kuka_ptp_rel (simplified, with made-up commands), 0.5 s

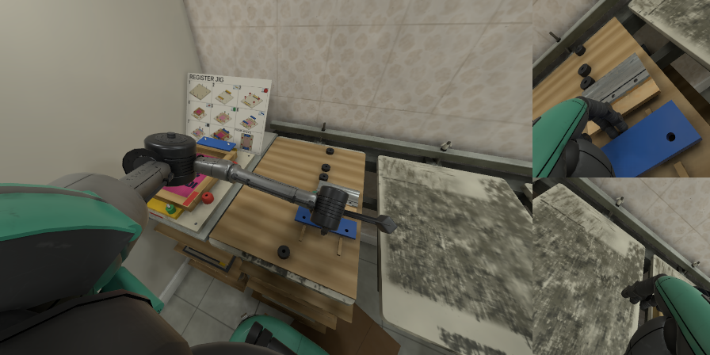R joints 11 42 17 127 43 -94 14, 443 -333 955, 2 -2 -100, 100 -1 2, 96, tips 15 -12 123, 21 106 124, 4 106 125, -13 107 122, -28 104 102. L joints 78 38 -94 120 31 -88 94, 436 76 826, 0 0 -100, -99 -13 0, 59, tips 15 -10 125, 24 -84 125, 6 -83 126, -10 -40 66, -22 -40 59. Torso joints 230. Base. Head 30 38. Camera 119 71 1286, 60 38 -71, 50 -87 -5

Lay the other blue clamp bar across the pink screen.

L: GRIP(34.5)
L: SET_thumb({thumb_x 0.9, thumb_y -21.5, thumb_z -2.9})
L: SET_index({index_x -1.0, index_y 11.6, index_z -0.8})
L: SET_middle({middle_x 0.0, middle_y 12.8, middle_z -2.8})
L: SET_ring({ring_x 0.0, ring_y 0.1, ring_z -2.7})
L: SET_little({little_x 0.9, little_y 0.1, little_z -1.8})
